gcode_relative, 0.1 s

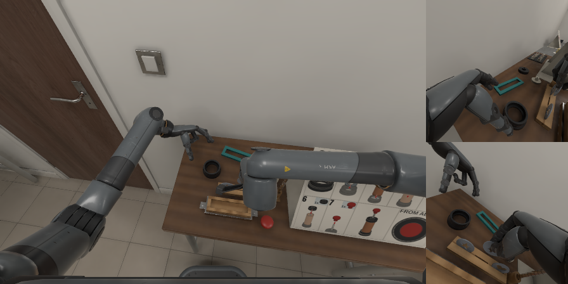R 422 -105 111, 11 -1 -99, 98 -15 11, 0, tips 17 39 122, 24 51 125, 6 51 123, -13 40 60. L 556 48 93, -43 -51 -75, -76 65 -1, 92, tips 17 7 124, 29 -101 125, 6 -101 125, -13 -40 67. Base. Head 0 53. Camera 124 -1 698, 61 0 -79, 0 -100 0

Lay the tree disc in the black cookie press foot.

T1 G91 G1 X4.9 Y7.8 Z9.5 A-0.4 B-3.1 C-0.4 S0.0
T1 M100 (ring) 0.0 1.0 -1.8
T2 G91 G1 X0.0 Y0.0 Z0.0 A0.0 B0.0 C0.0 S92.2
